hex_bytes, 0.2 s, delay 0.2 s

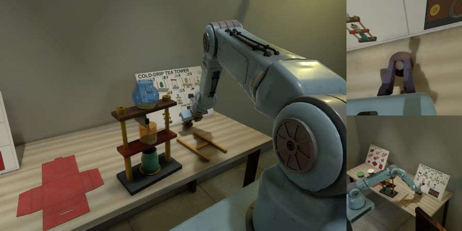R 78 433 921, -30 80 52, 86 -1 51, 18. Camera 477, 0 40 92, 100 1 0

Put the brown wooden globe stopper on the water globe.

91983B5E283B7FB78CFE5
